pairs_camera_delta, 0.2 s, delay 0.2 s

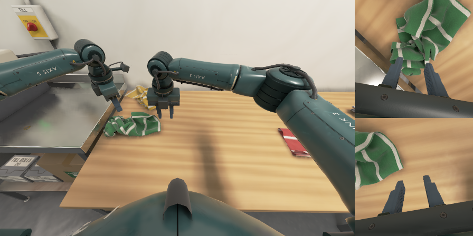R -48 -12 507, -1 66 75, 100 0 1, 35. L -252 -55 515, 0 63 78, 54 65 -53, 40. Base. Head 0 43. Camera 1281, 0 -73 -68

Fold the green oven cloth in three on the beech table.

R: position x=-10 y=+1 z=+7 rotation rx=-0.8 ry=-0.3 rz=-0.3 | L: position x=+2 y=+8 z=-1 rotation rx=+5.0 ry=+4.9 rz=+5.4 grip=-12 | base forward=+0 left=+0 turn_left=+0.0
